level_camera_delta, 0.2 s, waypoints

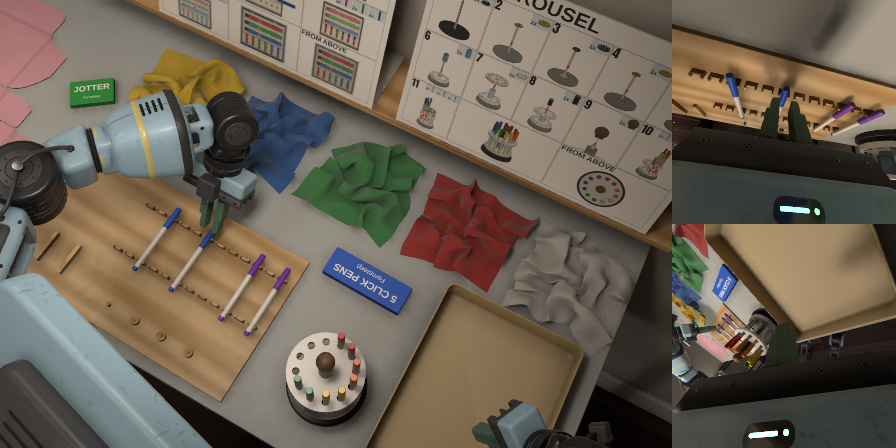R 201 993 141, -39 86 34, 44 50 -75, 0. L -214 1108 509, -26 86 -43, 87 1 -50, 14. Base. Camera 1163, 0 91 42, 100 0 0

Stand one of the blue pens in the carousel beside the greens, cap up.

R500500500500500500501 L500504501500500500500 B500500500
